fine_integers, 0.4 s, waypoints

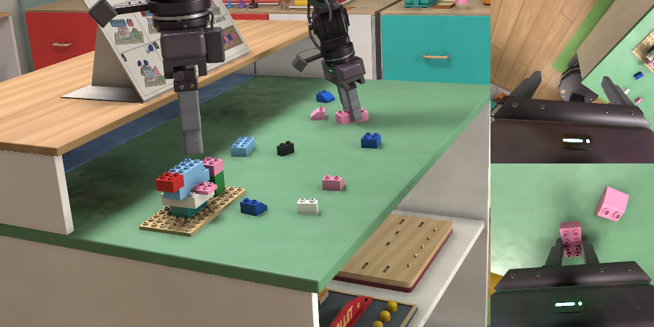R 365 -549 19, -18 -10 -98, 46 -89 0, 31. L 492 281 247, 0 0 -100, 26 -97 0, 110. Base. Camera 241 1167 519, 20 -92 -33, -98 -18 -8
36451,-54935,1862,29865,7335,-3133,3106,49225,28078,24684,31124,4075,58,11000,0,0,0

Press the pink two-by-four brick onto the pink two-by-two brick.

36574,-54756,2651,29868,7344,-3121,94,49240,28075,24676,31108,4072,54,11000,0,-3,-3
